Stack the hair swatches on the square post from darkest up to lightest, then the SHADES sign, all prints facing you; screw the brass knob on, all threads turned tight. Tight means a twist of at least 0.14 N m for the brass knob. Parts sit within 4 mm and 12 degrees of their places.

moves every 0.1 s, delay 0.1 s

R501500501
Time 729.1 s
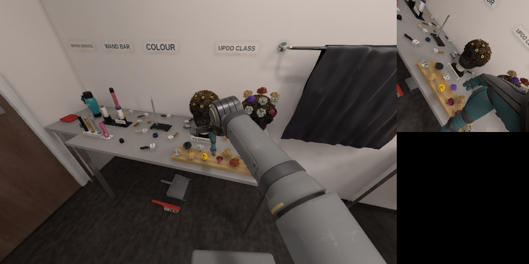C535 R514584345500600500504500600081t513490603i518589604m503590605e538554246

R500496507498494501500t500506501i500494501m500494500
R500489517496486503500t500511501i500489501m500488500
R501480528492473504500t500511501i500488501m500488500
R502472536490460506500t500512500i500489500m500488500
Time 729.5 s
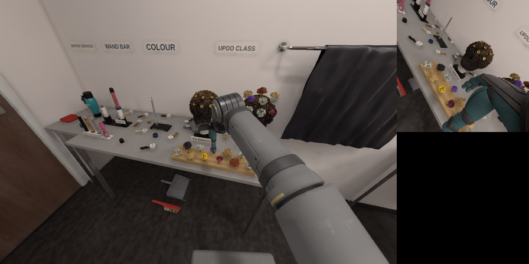C535 R514583348499600497497503600072t513497605i518581606m503582605e538554248

R505469532488448506500t500511500i500489500m500489500
R508471522489441506500t500506500i500497500m500498500
R513477504491438505500t501520498i500487499m500493499
R518485487493439505500t500503500i500498500m500497500
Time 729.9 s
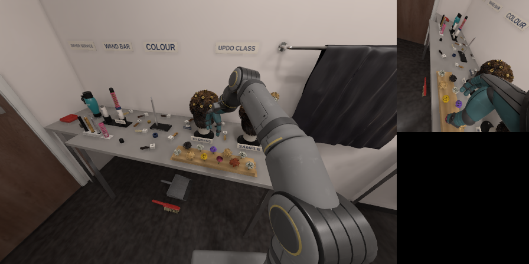C535 R514574356498599484448513585051t513508605i518571606m503572605e539555268

R521493477495446504500t501514498i500490499m500493499
R522500474497456503500t500494500i500503500m500499500
R518503479498469502500
R512503486t499492501
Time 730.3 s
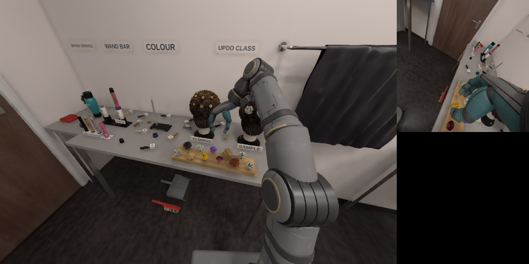C535 R520572350505598479412514545037t513517604i518565605m503567605e542558281

hold
hold
R501500499500499500500
hold
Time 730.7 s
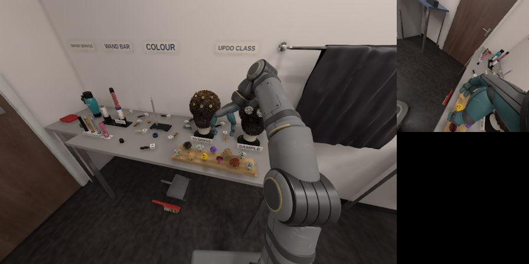C535 R522572347506598479407513534045t513510605i518568605m503568605e543559281

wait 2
B502502499
B507508497
B515516493
B522524489
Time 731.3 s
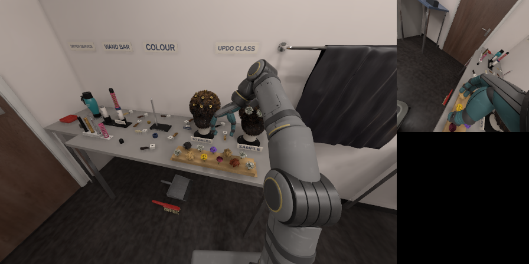C535 R522572348506598480407513535045t513510605i518568605m503568605e542558282

B529531486
B535537483
B541543481
B545547479
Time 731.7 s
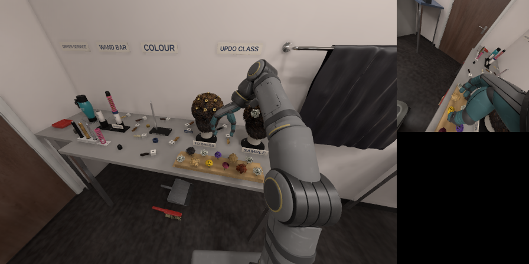C535 R522570347506598480407513534045t513510605i518568605m503568605e541556283

R500500501 B548550477
B549551476
B550552476
B549551477
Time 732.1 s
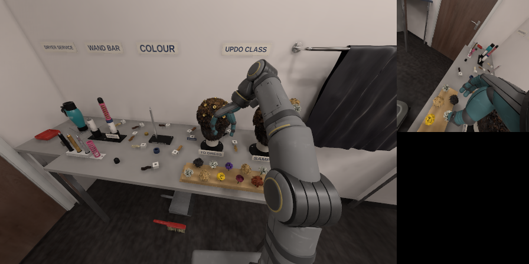C535 R522573353506598479407513536045t513510605i518568605m503568605e542559287

B547549477
B544546479
B540542481
B534536484
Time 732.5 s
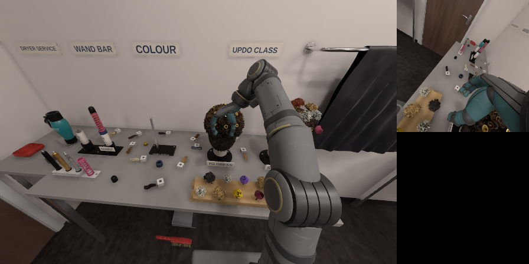C535 R522571351506598479407513535045t513510605i518568605m503568605e542557285

B527529486
B520522490
B513514494
hold
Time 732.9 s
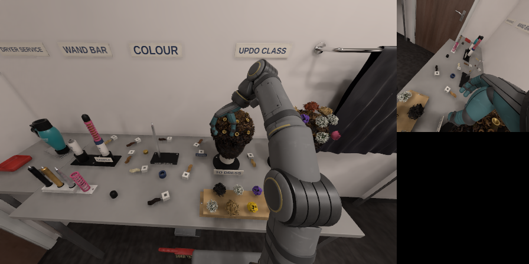C535 R522569348506598479407513535045t513510605i518568605m503568605e542555281

hold
hold
hold
hold
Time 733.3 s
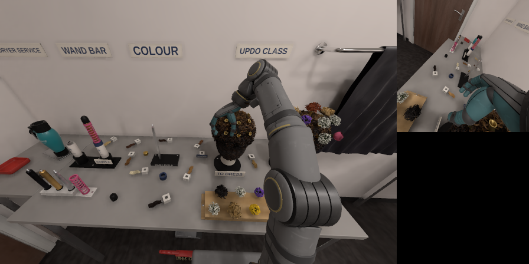C535 R527571351506598480407513535045t513510605i518568605m503568605e547557284

hold
R511505493501496501500t500501500i500499500m500499500
R523511485502491503500
R539520477503486505500
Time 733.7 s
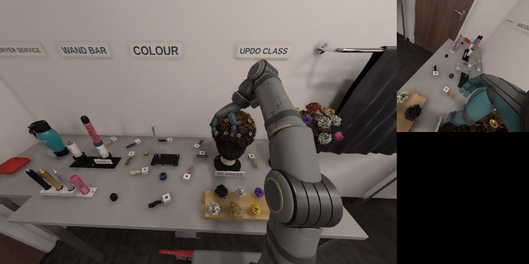C535 R528572350506598480407513533044t513511605i518568605m503568605e548557284

R550528473504484506500
R557535475506485506500
R559540480507488506500
R557543487509492506500
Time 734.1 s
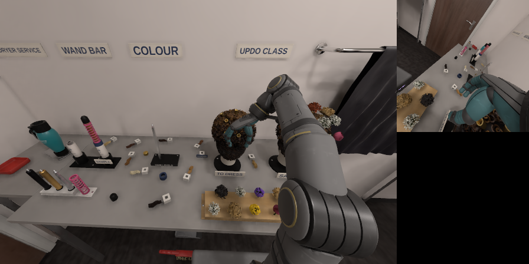C535 R542580343503599485402506519043t513511605i518567605m503567605e549555276

R555547494511496505500
R551551502514502504500
R548556509518507503500
R542560517521512501500
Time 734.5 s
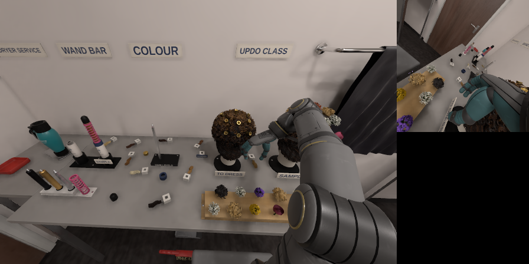C535 R558595341497600497401498516043t513511605i518567605m503567605e551554272

R537562524524516500500
R531560530525519498500
R526556535525521496500
R523551542525522494500
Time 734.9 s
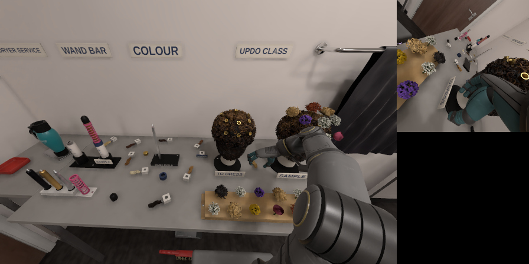C535 R569613349498598522405491529043t513511605i518567605m503567605e552554271

R520547549525523493500
R516540557523523491500
R512533564521522491500
R507524568518519491500
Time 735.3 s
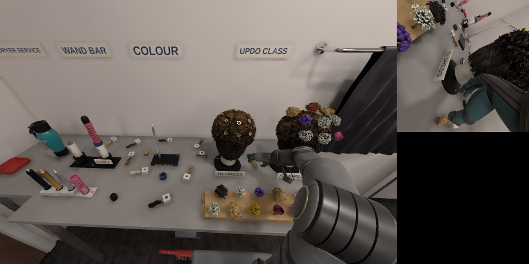C535 R575626365512589544413488548043t513511605i518567605m503567605e554555274

R502517570515516492500
R497511569512512493500
R494507566510509495500
R492504563508506497500
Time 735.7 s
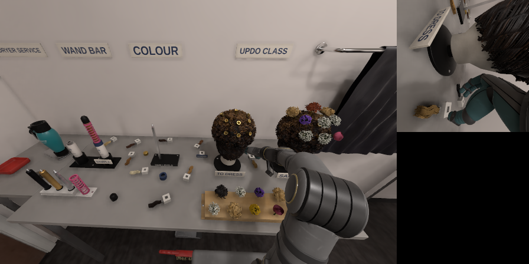C535 R577632385527580554421487560043t513511605i518567605m503567605e557558283

R491503560506503498500
R490503559505501499500
R490504557
R491506550
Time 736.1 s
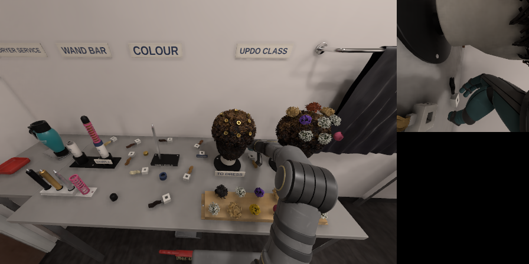C535 R576634403532576557423486562043t513511605i518567605m503567605e559564294

R494507540502499501500
R496505527
R498503516
hold
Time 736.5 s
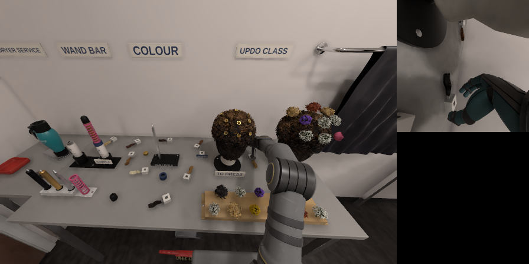C535 R574636414531575558422485561043t513511605i518567605m503567605e560572303

hold
hold
hold
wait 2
R505506508
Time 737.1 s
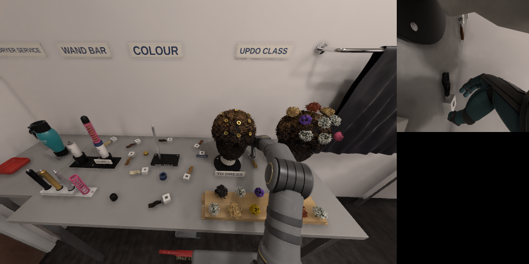C535 R574636416531575559422484561043t513511605i518567605m503567605e561573304

R508511515
R509512515
hold
hold
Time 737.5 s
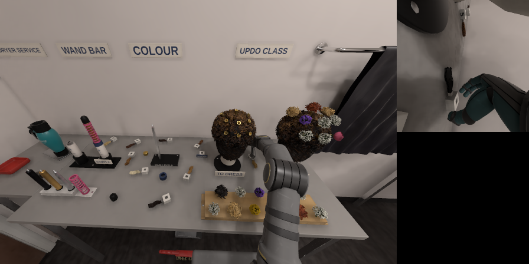C535 R576639419530575558422484561043t513511605i518567605m503567605e561577307

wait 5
R500499501
hold
hold
R501499500
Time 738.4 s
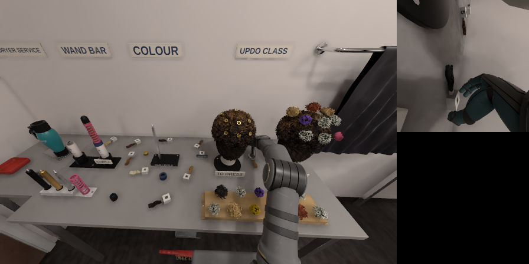C535 R576639420531575559422484561043t513511605i518567605m503567605e562578308

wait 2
R500500500
R500502500
R500504500
R500506499
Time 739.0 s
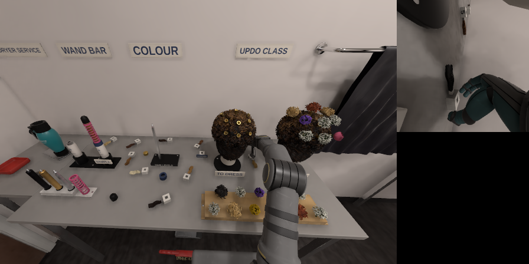C535 R576639420531575559422484561043t513511605i518567605m503567605e562578308

R501506499
R500506499
R500506500
R500506500
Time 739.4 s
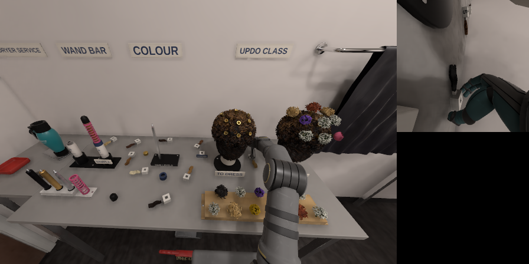C535 R577641420531575559422484561043t513511605i518567605m503567605e562579309

R500506500
R500506500
R500500500
R501499501t502500500
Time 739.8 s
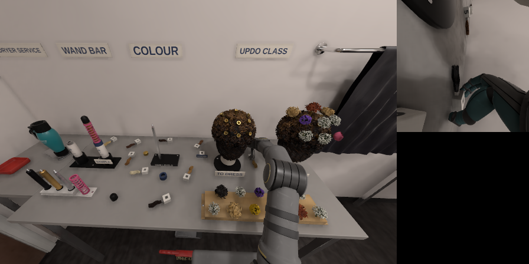C535 R576642420531575559422484561043t510511604i518567605m503567605e563579309

Rt503500500
Rt503500500
hold
Rt502500500
hold
R500499500t502500500
R499498499t501502500i500498500m500498500
Rt501508500i500492500m500493500
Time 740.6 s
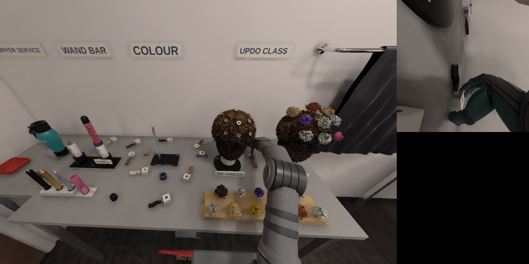C535 R577642420531575559422484561043t512511604i518567605m503567605e563579309

Rt500512500i500488500m500489500
R500499500t500512500i500489500m500489500
Rt500503500i500498500m500499500
Rt500507498i500497498m500500499
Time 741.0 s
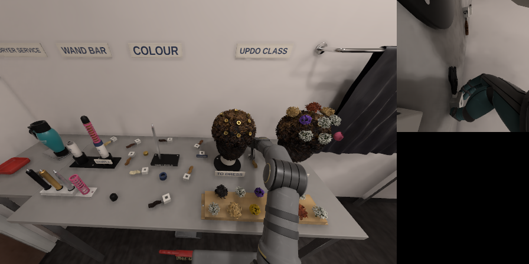C535 R576641419531575559422484561027t513519605i518558606m503559605e563579309

Rt501512497i500494498m500499499
Rt501513497m500497499
Rt501513497i499491498m500495499
Ri499490498
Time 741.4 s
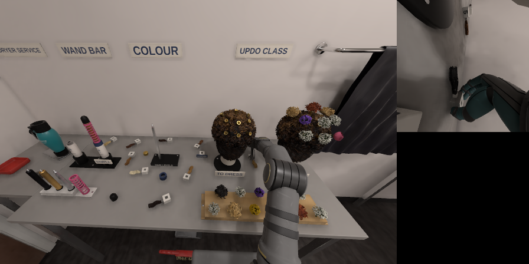C535 R576641419531575559422484561026t513520604i518559605m503560605e563579309

Rm500494499
Rm500495499
hold
hold
R497490493
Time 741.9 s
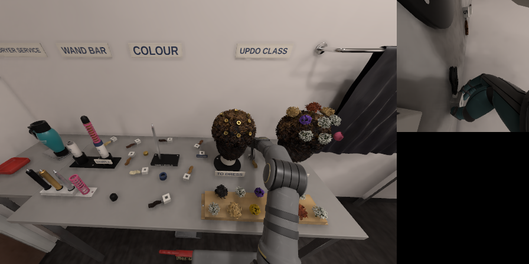C535 R576641419531575559422484561026t513520604i518558605m503559605e563579309

R493481484
R492471472501501499500
R494469462
R501473454502503498500
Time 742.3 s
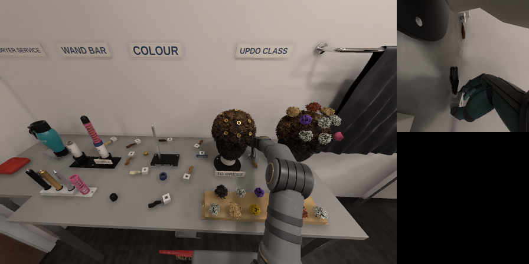C535 R575636415531575559423484561026t513520604i518558605m503559605e562574305

R508480447501504499500
R514486441501504499500
R516489436499503500500
R515490429496500503500
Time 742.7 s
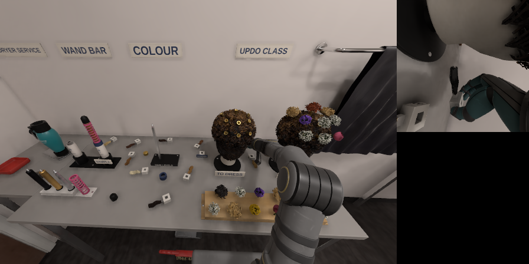C535 R577630399534573559425484564026t513520604i518558605m503559605e560563292

R512488424493496505500
R507480424489491509500
R504470427485488511500
R501460436482487512500
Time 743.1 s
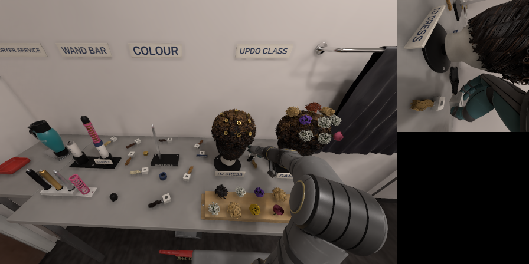C535 R580625377528578556423484561026t513520604i518558605m503559605e555556278

R501453446480488511500
R502449458480490509500
R503447468481491508500
R502444476482493507500
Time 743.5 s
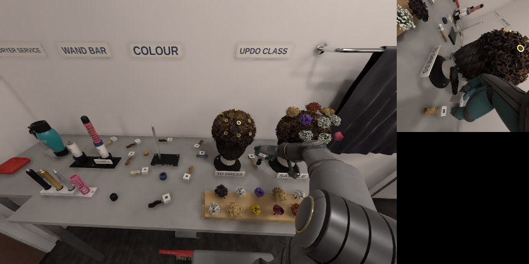C535 R579612361512589544417485554025t513520604i518558605m503559605e552553269

R502441482482494506500
R501435488481495506500
R498429493480497505500
R490422497480501504500
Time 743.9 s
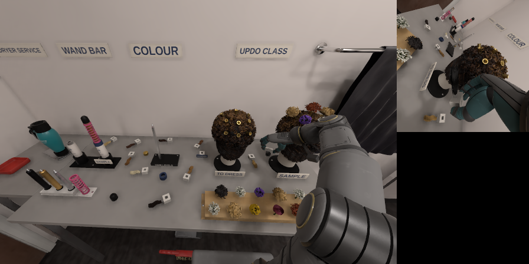C535 R579594355504596527414489551025t513520604i518558605m503559605e553554270

R480418500481505503500
R467420501484511501500
R454426502487517499500
R440436503491524497500
